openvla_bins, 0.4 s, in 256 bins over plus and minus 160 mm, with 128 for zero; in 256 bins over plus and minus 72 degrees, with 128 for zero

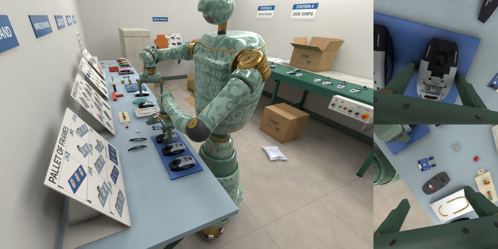R -202 -172 1045, -3 86 50, -99 5 -14, 103. L -107 66 990, -3 87 50, -40 -47 79, 76. Base. Camera 583, 2 -86 -51

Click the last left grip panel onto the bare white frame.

128 128 128 128 128 128 238 120 100 106 125 118 120 198 128 128 128
